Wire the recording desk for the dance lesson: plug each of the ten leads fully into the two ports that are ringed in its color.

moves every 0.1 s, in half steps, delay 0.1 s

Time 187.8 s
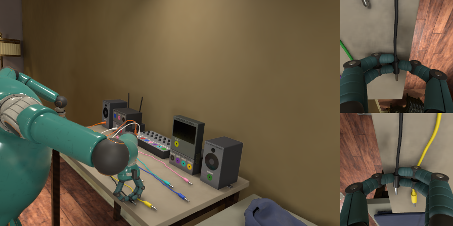C513 R473638474508599491575500566006t500489628i512511629m488512630e469565405 L341636625491599509425499434006t500511629i512489630m488489630e282543603

hold
Rt500514491i500488494m500487493 Lt500486490i500512494m500513493
Rt500506496i500495497m500494497 Lt500493495i500505497m500506496
Rt500497500i500503500m500502500 Lt500503499i500498500m500498499
Rt500494501i500506501m500505500 Lt500506501i500495501m500495501
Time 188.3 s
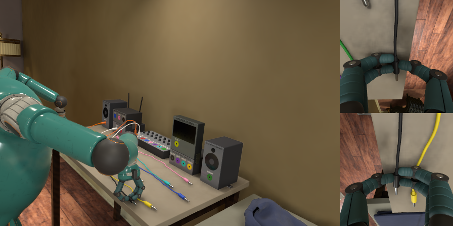C513 R473638474508599491575500566006t500488628i512511630m488512630e469565405 L341636625491599509425499434006t500512629i512488630m488488630e282543603

Rt500494501i500506501m500505500 Lt500507501i500494501m500495501
Rt500495501i500505501m500504500 Li500495501m500496501
Rt500498500i500502500m500502500 Lt500502500i500498500m500498500
hold
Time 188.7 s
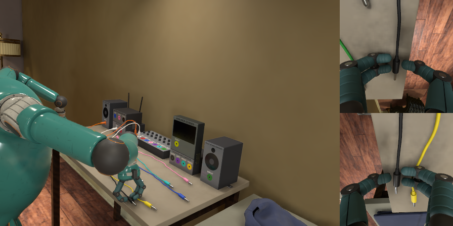C513 R473638474508599491575500566018t500482629i512517631m488517630e469565405 L341636625491599509425499434018t500518630i512483631m488483631e282543603

R500498500t500501500m500499500 L500496500t500499500
R500492500 L500490500
R500482500 L500482500
R500470500 L502472501
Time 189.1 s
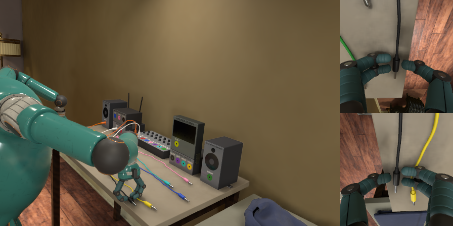C513 R473637474508599491575500566018t500482629i512517630m488517630e469565405 L341635625491599509425499434018t500518629i512483630m488483631e282543603

R500462500 L502464501501500498500
R502460501 L502462501
R500468503 L500468500
R499478501 L500478500
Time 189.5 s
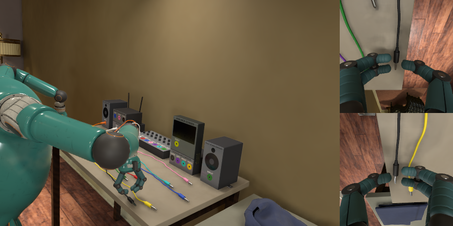C513 R474628474508599491575500566017t500483629i512517630m488516630e469561405 L342627625492599510425500434017t500518630i512483630m488483631e280540601

R500488500 L500488500
R500494500
hold
hold
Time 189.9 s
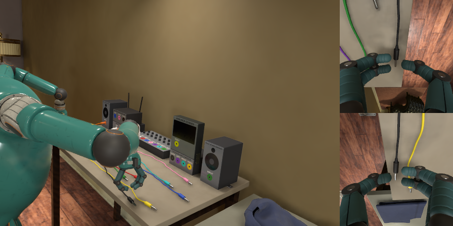C513 R473626474508599491575500566017t500483629i512517630m488516630e469559405 L341625625492599509425500434017t500518630i512483630m488483631e279538601

hold
R502490504t500501500i500499500m500499500 L503490500t500499500i500501500m500501500
R501478511t500504498i500497499m500497499 L508480497500498500500t500496498i500504499m500504499
R502466528t500501500i500499500m500499500 L518468492t500498499i500501499m500502499
R502460547t500505498i500496499m500496499 L530460487500496500500t500495497i500504498m500505498e516492506
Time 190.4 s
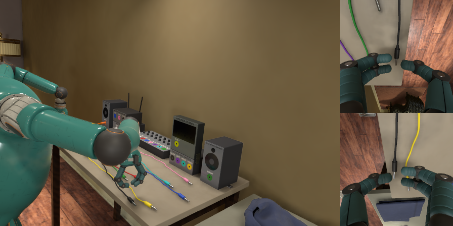C513 R473623476508599491575500566014t500484629i512516630m488515630e470559406 L343622625492599509425500434014t500516629i512485630m488485630e279538601

R504462568t500500501i500499500m500499500 L547462480500494500500t500499500i500501500m500501500
R504472583t500499501i500500501m500500501 L561470474502492501500t500501501i500500501m500499501
R502488598499500502500i500501501m500502501e526524603 L572486467502490501500m500498501
R504494605e521504606 L579496465500490500500
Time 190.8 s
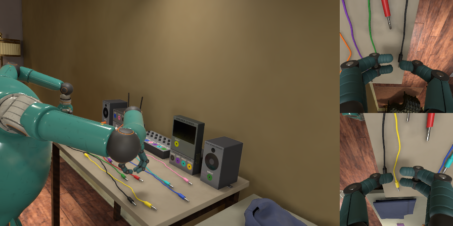C513 R474616491508599491575500566012t500485629i512514630m488514630e474562419 L353615619491599509428500430011t500514628i512486630m488486630e285538603

R503510599m500501500e513504600 L574514467500492500500
R504524589 L565528472501492498500
R502544571 L549544474
R503546554 L537546482501496498500
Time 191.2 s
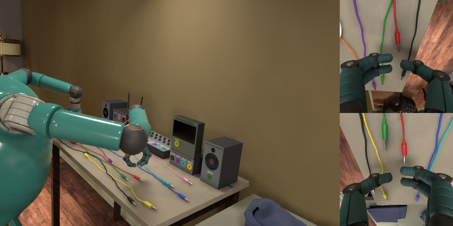C513 R475619512508599490575501566014t500484629i512515631m488515631e477565441 L369619612491599508433500426013t500516629i512486630m488485630e299545609

R501542533 L521540489
R500530518 L511528494
R499514507 L505512497498500499500
hold
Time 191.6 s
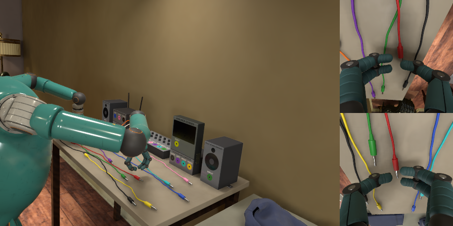C513 R475627518508599490575500566014t500484629i512515631m488515631e476570449 L373626610491599509434500425013t500516629i512486630m488485630e305551611

R500500500500502500500
hold
R500500500500500500500
R500500500 L500502500
R499506502500496500500 L498506499500496500500
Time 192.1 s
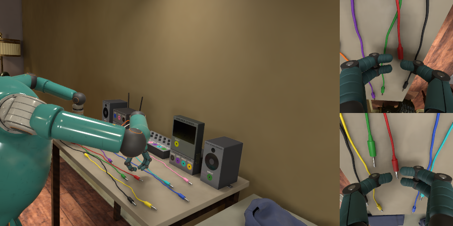C513 R475627518508599490576500565014t500484629i512515631m488515631e476570449 L373626610491599508434500425013t500516629i512486630m488485630e305551611

R496514502500492500500 L498514496500490500500
R493524505502490501500 L495524493500486500500
R492532506503488500500 L495534490502484501500
R495534503501490498500 L497536492502486501500
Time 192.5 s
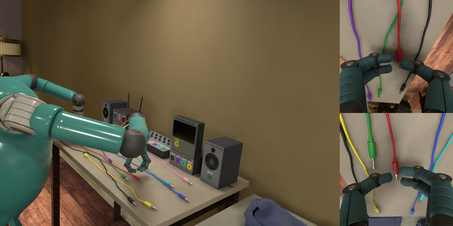C513 R474630519508599491572500569014t500484629i512515631m488515631e476572449 L372629609490599507439500421013t500516629i512486630m488485630e305553611

R497530500 L498534496500492500500e506510500
R500524500 L498528499
R500516500 L500520500
R500514500 L498516499
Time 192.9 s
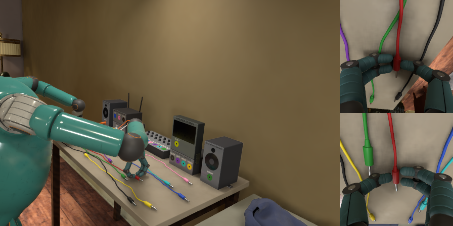C513 R474636519509599492569499572014t500484629i512515631m488515631e475574449 L372636608490599507444500417013t500516629i512486630m488485630e307555611

L500508500
R500504500
Li500498502
Li500498503
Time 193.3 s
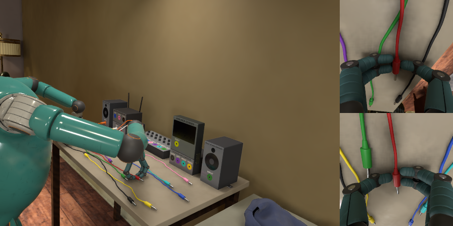C513 R474638519509599492569499572013t500484629i512514630m488515630e474575449 L372637608490599507444500417013t500516629i512487629m488485630e307556611

Ri500501502 Lt500501501
Rt500504500i500497501m500496500 Lt500496501i500501503m500504500
Rt500505500i500496501m500495500 Li500502502m500505500
Lt500495500i500503502
Rt500500499i500501501m500499500 Lt500500499i500499501m500501499
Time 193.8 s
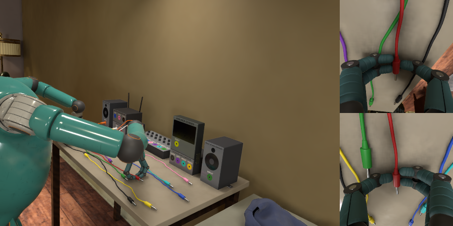C513 R473638519509599492569499572010t500486630i512513630m488513631e474575449 L372637609490599507444501417010t500514630i512487629m488487631e307556611

Rt500506496i500496498m500494496 Lt500494496i500504499m500506497
Rt500512491i500491495m500489493 Lt500487491i500510495m500511493
Rt500517489i500487493m500486491 Lt500483488i500513493m500515491
Rt500515490 Lt500484489i500513494
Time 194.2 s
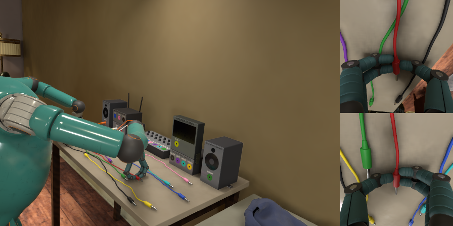C513 R473638520509599492569499572007t500488628i512512629m488512630e474575449 L372637609490599507444501417007t500512628i512488628m488488630e307556611

Rt500515490i500487494m500486492 Lt500485490m500514492
hold
hold
R497494503t500515490 L501498496
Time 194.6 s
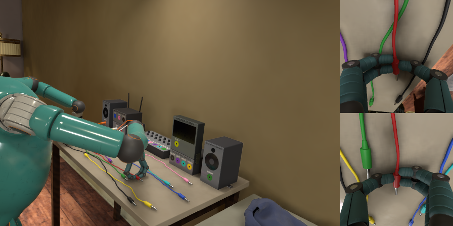C513 R473638519509599492569499572006t500489628i512511629m488512630e474575449 L372637609490599507444501417006t500511628i512488628m488488630e307556611

R495486506 L505490494
R489468512 L512472492500500500500
R485452514 L516452490t500488493i500510496m500512494
R485436514 L516436490t500490494i500509497m500511495
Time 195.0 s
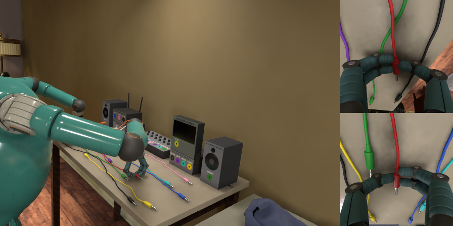C513 R473636520509599492569500572006t500489628i512511629m488512630e475574450 L373636608490599507444500417006t500511628i512488629m488488630e308555611

R488426514499500502500 L517424493i500509496
R492414509e511442515 L511416496502500501500t500489494
R496410505e512424508 L507412498
R499416502e509420502 L501416498
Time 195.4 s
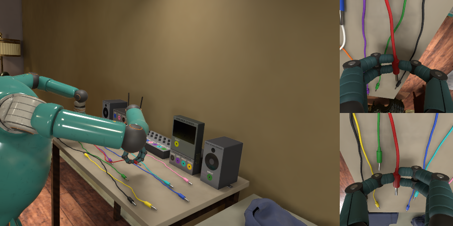C513 R470621523509599492569500572006t500489628i512511629m488512630e476566454 L376621606490599507444501417006t500511628i512488630m488488631e309549611

R500426500e504436501 L500426500
R500448500e502462501 L500448500
R502470501 L502468501
R502486501 L502486501
